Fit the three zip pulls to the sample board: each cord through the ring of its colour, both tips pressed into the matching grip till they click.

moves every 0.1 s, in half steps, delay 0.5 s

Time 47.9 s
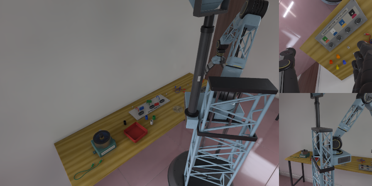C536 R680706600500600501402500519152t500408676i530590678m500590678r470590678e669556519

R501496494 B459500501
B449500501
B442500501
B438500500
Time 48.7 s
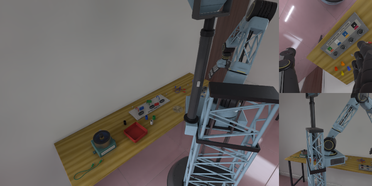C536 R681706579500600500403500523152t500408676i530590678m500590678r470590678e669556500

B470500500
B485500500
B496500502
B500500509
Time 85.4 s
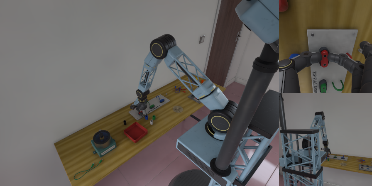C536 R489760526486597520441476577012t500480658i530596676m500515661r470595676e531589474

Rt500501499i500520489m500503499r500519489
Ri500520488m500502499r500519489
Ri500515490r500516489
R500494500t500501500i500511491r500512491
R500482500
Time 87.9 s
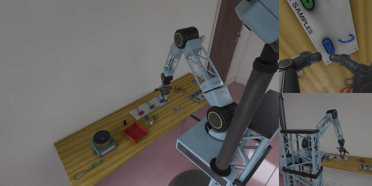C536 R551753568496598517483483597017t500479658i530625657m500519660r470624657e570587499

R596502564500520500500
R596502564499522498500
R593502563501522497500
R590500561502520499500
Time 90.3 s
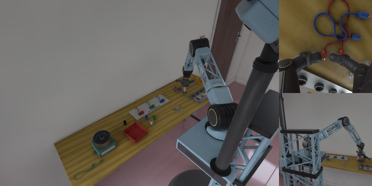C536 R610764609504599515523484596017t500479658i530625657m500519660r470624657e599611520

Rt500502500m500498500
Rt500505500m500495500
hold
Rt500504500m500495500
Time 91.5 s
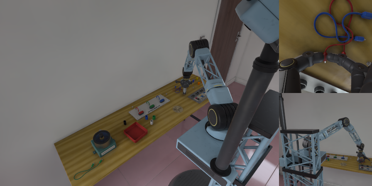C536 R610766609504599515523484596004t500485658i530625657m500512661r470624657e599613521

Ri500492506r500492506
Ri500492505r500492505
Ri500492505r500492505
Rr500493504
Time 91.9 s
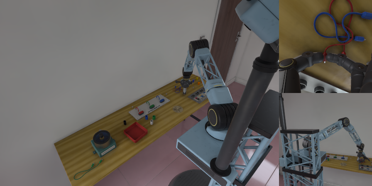C536 R610766609504599515523484596004t500484658i530619662m500512660r470619662e599613521

Ri500494504r500493504
hold
hold
hold
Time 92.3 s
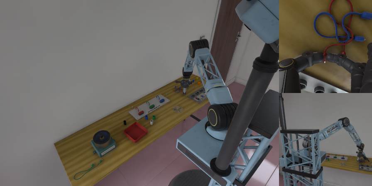C536 R610766609504599515523484596004t500484657i530609669m500512660r470609669e599613521

Ri500500499r500499501
R500494500
R500486500
R500468500500502500500i500498501r500499500
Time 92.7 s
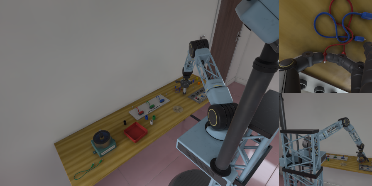C536 R610766609504599515523484596004t500484657i530603673m500512660r470602673e599613521

R500444500499508503500
R501420502498518504500
R502402503498528504500
R500392504496536505500
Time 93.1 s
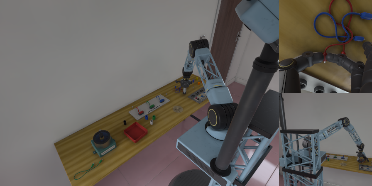C536 R610766609504599515523484596004t500484657i530602673m500512660r470601674e599613521

R502386503496540505500
R505384504496542505500
R504382507496542505500
R505380508494548506500
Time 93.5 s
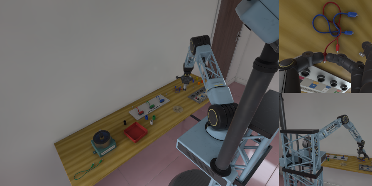C536 R610752609503599514532485594004t500484657i530600674m500512660r470600674e598605517

R507380510493556507500
R507380515494562506500
R508382516493562504500
R507394515493556504500
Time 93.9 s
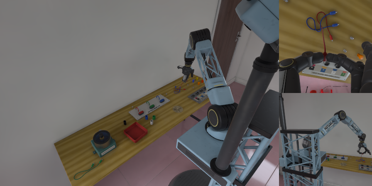C536 R610728610503599511559489580004t500484657i530600674m500512660r470600674e594593510

R508418512495546503500
R505436508495538503500
R504444507496532500500
R504450507496528500500
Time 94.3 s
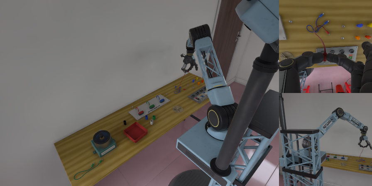C536 R612702612501600507587495549004t500484657i530600674m500512660r470600674e591586504

R504458507497524502500
R503470505498518501500
R502478503497512499500
R498486501497508499500
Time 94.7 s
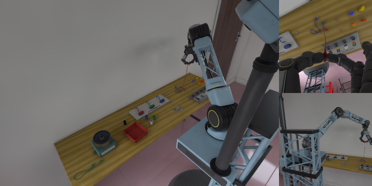C536 R613684614500600503598499518004t500484657i530600674m500512660r470600674e590585503

hold
hold
hold
hold
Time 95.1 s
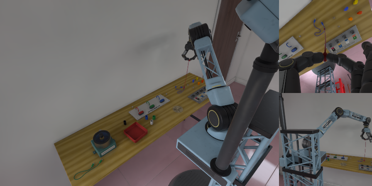C536 R614676615500600501600500502004t500484657i530600674m500512660r470600674e590585504

hold
hold
hold
hold
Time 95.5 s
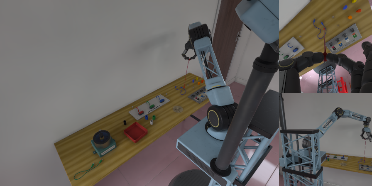C536 R614675615500600500600500499004t500484657i530600674m500512660r470600674e590586504

hold
hold
hold
hold
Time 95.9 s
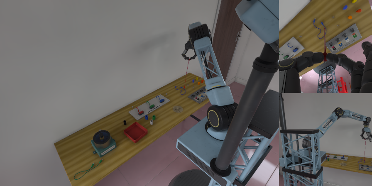C536 R614675615500600500600500499004t500484657i530600674m500512660r470600674e590586504

hold
hold
hold
hold
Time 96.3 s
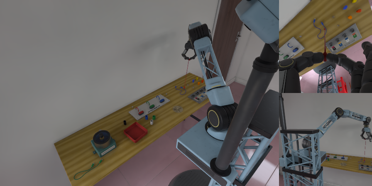C536 R614675615500600500600500499004t500484657i530600674m500512660r470600674e590586504

hold
hold
hold
hold
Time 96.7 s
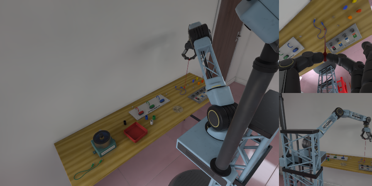C536 R614675615500600500600500499004t500484657i530600674m500512660r470600674e590586504

hold
hold
R478496488500504500500
R451494477502510499500
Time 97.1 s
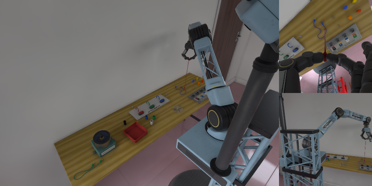C536 R614675615500600500600500499004t500484657i530600674m500512660r470600674e590586504

R417490461501516497500
R396490450500520496500
R383490445498522494500
R380490444498524494500
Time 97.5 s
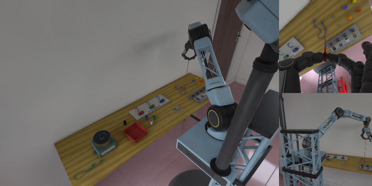C536 R614675615500600500600500499004t500484657i530600674m500512660r470600674e590586504

R388500444497522495500
R399514447498520497500
R408528450498518497500
R414536451497516495500
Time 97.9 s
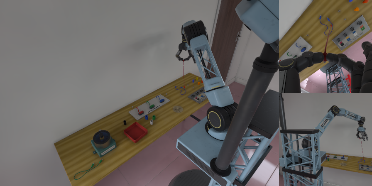C536 R595673606502600500599498486004t500484657i530600674m500512660r470600674e580579496

R417542453497514495500
R421548456498512497500
R428556456498512497500
R436566456498510497500
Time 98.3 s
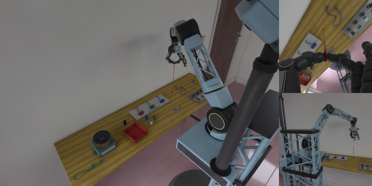C536 R572675594505600498595495470004t500484657i530600674m500512660r470600674e566574485

R441576460498510497500
R446582461498508497500
R449584462498508497500
R451586461498508497500
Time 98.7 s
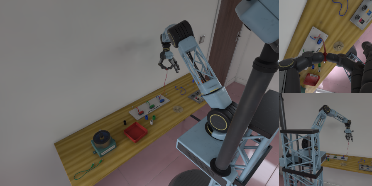C536 R554684584508600496591491460004t500484657i530600674m500512660r470600674e555575479

R451586461498506497500
R449586462498506497500
R450584463499508498500
R449584462499508498500
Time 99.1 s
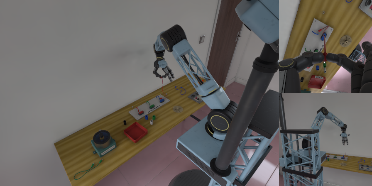C536 R542701575510599494588488454004t500484657i530600674m500512660r470600674e545579477

R450584463500508496500
R448584464500506496500
R448580467499506498500
R447576470499506498500
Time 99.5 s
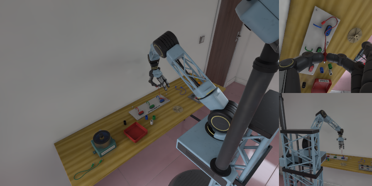C536 R531720567513599491585485450004t500484657i530600674m500512660r470600674e535588477

R444570477499506498500
R442566480499504498500
R444560484499502498500
R444554484500502500500
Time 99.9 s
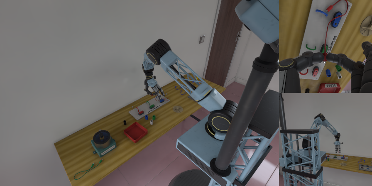C536 R520738559515598490582482445004t500484657i530600674m500512660r470600674e525598476

R444540484500502500500
R448528482
R449518480
R452514481
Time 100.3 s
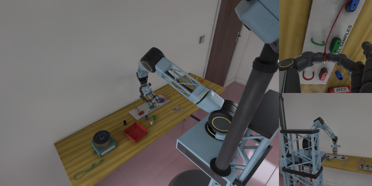C536 R508753554516598488579479442004t500484657i530600674m500512660r470600674e517610476

R460510478
R467506478
R478504481
R486504483
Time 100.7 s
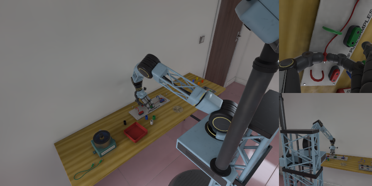C536 R496761550517598487578479442004t500484657i530600674m500512660r470600674e511619475

R493502490
hold
hold
hold
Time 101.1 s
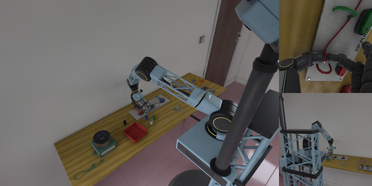C536 R488763545517598487578479442004t500484657i530600674m500512660r470600674e508622471

hold
hold
hold
hold
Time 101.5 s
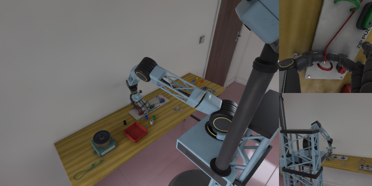C536 R486764544517598487578479442004t500484657i530600674m500512660r470600674e507622470

hold
hold
hold
hold
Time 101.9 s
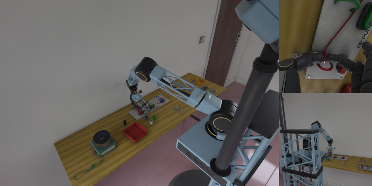C536 R486764544516598487578479442004t500484657i530600674m500512660r470600674e507622470

hold
Rt500502499
Rt500501500m500499500
Rt500499500m500501500
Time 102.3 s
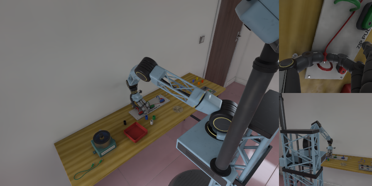C536 R486764544516598487578479442004t500484657i530600674m500512660r470600674e507622470

hold
Rt500498500m500501500
Rm500502500
Rt500496500i500507496m500505500r500507496
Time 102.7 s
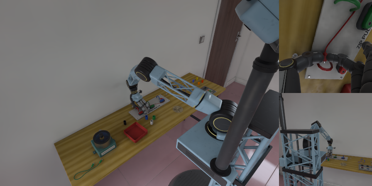C536 R486764544516598487578479442004t500484657i530600674m500512660r470600674e507622470

Rt500498500i500515491r500515491
Ri500516490r500519488
Ri500515489r500516489
Ri500512491r500511492
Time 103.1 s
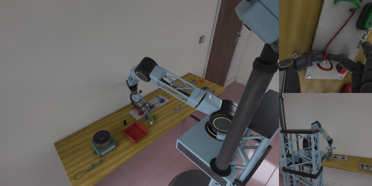C536 R486764544516598487578479442007t500483658i530600674m500513660r470600674e507622470

Ri500509493r500506495
Rr500504497
R501502502r500502498
R502502503i500501499
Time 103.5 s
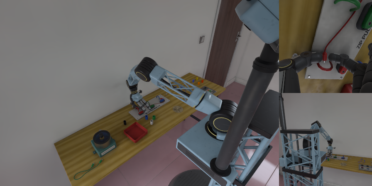C536 R486764544516598487578479442013t500480658i530614666m500517660r470615664e507622470

R508504512r500501499
R513504520r500503497
R515504523r500504496
R512504518t500499501
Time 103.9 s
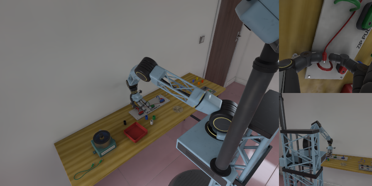C536 R486764544516598487578479442014t500480658i530624658m500517660r470624657e507622470

R507504510
Rr500503497
R503504501t500498502
Rr500503497
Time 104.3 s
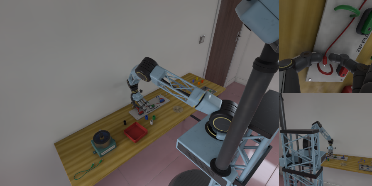C536 R488764547516598487578479442013t500481657i530625657m500517660r470622659e508623472

Rt500500502m500498500
Rt500504501m500495500
Rm500495500
Rt500504501m500495500
Rt500503501m500495500
Rt500503501m500495500
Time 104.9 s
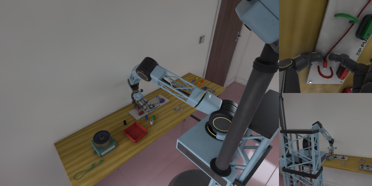C536 R489764549516598487579480442013t500481657i530625657m500517660r470621660e509623473

Rt500503501m500495500
Rt500503501m500495500
Rt500504500m500494499
Rt500504500m500494499
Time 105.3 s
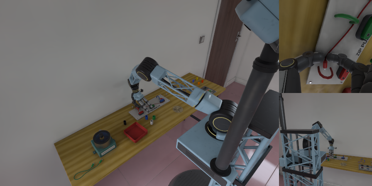C536 R489764549516598487579480442003t500486657i530625657m500512660r470621660e509623474

Rt500504500
Rt500505500
R499504498
R497504495t500501499m500497498
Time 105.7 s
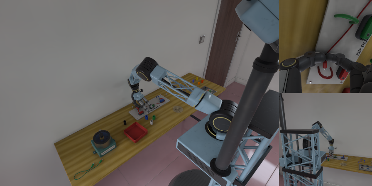C536 R489764549516598487578479442000t500489658i530625657m500508661r470621660e509624474

R493504490t500506496i500496503m500488493r500502498
R489504483t500510492i500493506m500481487r500498502
R484504479t500513491i500493506m500477484r500494505
R484502479i500492506r500493506
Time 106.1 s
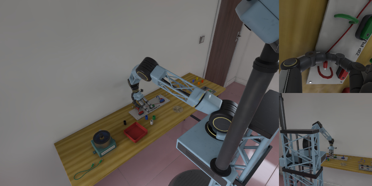C536 R489764549516598487578479442000t500490659i530625657m500508662r470621660e509623473

R489502483i500492506r500492506
R493502490i500492506r500493505
Ri500492505r500495503
Ri500492505r500496503
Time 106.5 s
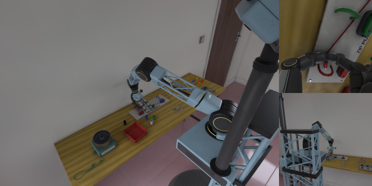C536 R488764546516598487578479442000t500491658i530620661m500508661r470619662e508623472

Ri500492505r500496502
Rt500511493i500494504m500478486r500496502
Rt500506495i500502499m500486490r500504497
Rt500496499i500514491m500500497r500511492
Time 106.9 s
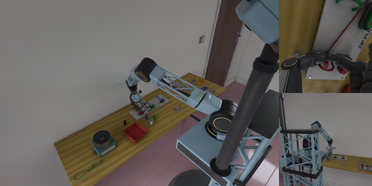C536 R486764544516598488578479442000t500491657i530611667m500508661r470611669e507623470

Rt500490500i500520486m500509499r500522483
Rt500489502i500517487m500510500r500518486
Rt500488502i500507494
Rt500490502i500504496r500508493
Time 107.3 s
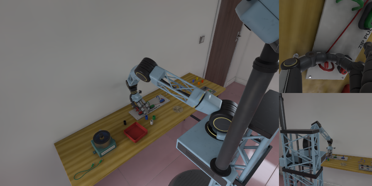C536 R486764544516598487578479442000t500491657i530603673m500508661r470602674e507623470

Rt500491502i500504496m500501500
Rr500505496
Ri500503497r500503497
R500500500t500495503i500503497
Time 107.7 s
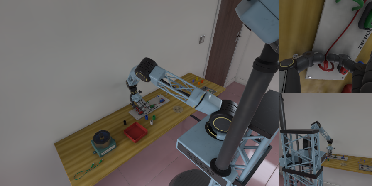C536 R486764544516598487578479442007t500485657i530621660m500515660r470617663e507623470

R500492500r500505496
R501482502t500497503i500503497r500505496
R500466500500502500500t500500502
R494456494498506501500t500504500i500503497r500504497
R481460481495514503500t500505499i500506495
